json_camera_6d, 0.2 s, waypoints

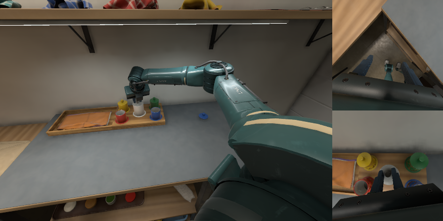R -157 -57 707, -20 38 90, 92 -23 30, 22. L -437 257 237, -9 74 66, 74 -39 54, 80. Base. Head -42 36. Camera 485, 0 -81 -59
{"right": {"position": [-0.157, -0.057, 0.707], "rotation": [-0.326, -0.894, 0.309, 0.924, -0.232, 0.304], "gripper": 0.022}, "left": {"position": [-0.437, 0.257, 0.237], "rotation": [-0.664, -0.544, 0.512, 0.741, -0.393, 0.544], "gripper": 0.080}, "base": [0.000, 0.000, 0.000], "head": [-0.732, 0.627]}

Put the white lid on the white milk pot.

{"right": {"position": [-0.157, -0.058, 0.706], "rotation": [-0.326, -0.893, 0.311, 0.924, -0.231, 0.304], "gripper": 0.028}, "left": {"position": [-0.437, 0.256, 0.236], "rotation": [-0.664, -0.545, 0.512, 0.741, -0.393, 0.544], "gripper": 0.080}, "base": [0.000, 0.000, 0.000], "head": [-0.731, 0.627]}
